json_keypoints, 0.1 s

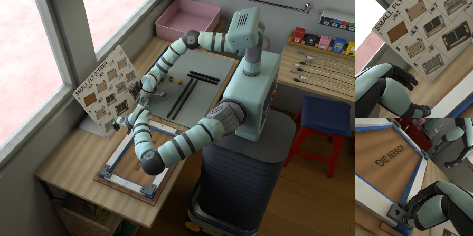R 509 87 61, 1 0 -100, 16 99 0, 9, tips 13 28 105, 18 52 105, 3 49 106. L 521 253 127, 10 0 -99, -99 0 -10, 42, tips 12 -12 105, 18 -66 105, 3 -66 105. Base. Camera -153 1077 1384, 28 -60 -75, -90 -43 0
{"right": {"points": [508.6, 87.1, 180.7, 507.0, 72.8, 60.6, 511.8, 101.9, 60.7], "thumb": [13.0, 28.1, 104.6], "index": [18.2, 51.6, 105.2], "middle": [3.3, 48.6, 105.6]}, "left": {"points": [508.4, 253.1, 246.6, 489.7, 253.0, 124.1, 551.6, 252.9, 130.4], "thumb": [12.2, -11.6, 104.6], "index": [17.7, -66.4, 105.1], "middle": [3.1, -66.4, 105.2]}, "base": [0.0, 0.0, 0.000]}

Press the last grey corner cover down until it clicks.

{"right": {"points": [513.2, 88.6, 179.9, 511.5, 78.9, 59.9, 516.1, 98.4, 59.9], "thumb": [13.0, 33.1, 104.6], "index": [18.2, 46.6, 105.2], "middle": [3.3, 42.6, 105.6]}, "left": {"points": [508.4, 253.0, 246.6, 489.9, 252.9, 124.1, 551.5, 252.8, 130.4], "thumb": [12.4, -11.3, 104.6], "index": [17.3, -66.5, 105.1], "middle": [3.1, -66.0, 105.1]}, "base": [0.0, -0.2, 0.000]}
